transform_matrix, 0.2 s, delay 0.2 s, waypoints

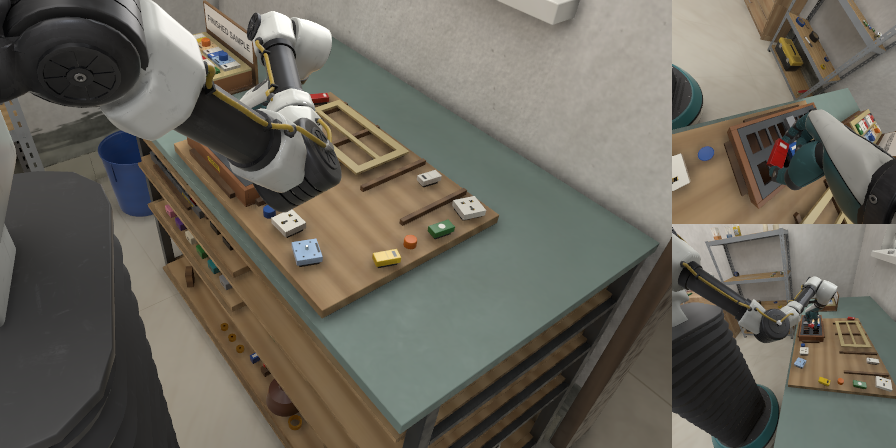R 453 -402 114, -6 -11 -99, 55 83 -12, 25, tips 14 18 124, 15 72 125, 7 45 63, -10 43 56, -22 42 51. Base. Camera -459 -249 743, 70 -24 -67, -28 -96 4
matrix: -0.834 0.549 -0.062 0.453 0.552 0.827 -0.108 -0.402 -0.008 -0.124 -0.992 0.114; gripper: 0.025; thumb: 0.014 0.018 0.124; index: 0.015 0.072 0.125; middle: 0.007 0.045 0.063; ring: -0.010 0.043 0.056; little: -0.022 0.042 0.051
base: 0.000 0.000 0.000

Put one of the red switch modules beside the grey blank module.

matrix: -0.988 0.143 -0.054 0.473 0.149 0.981 -0.123 -0.378 0.036 -0.130 -0.991 0.114; gripper: 0.011; thumb: 0.015 0.039 0.120; index: 0.017 0.052 0.120; middle: 0.007 0.044 0.063
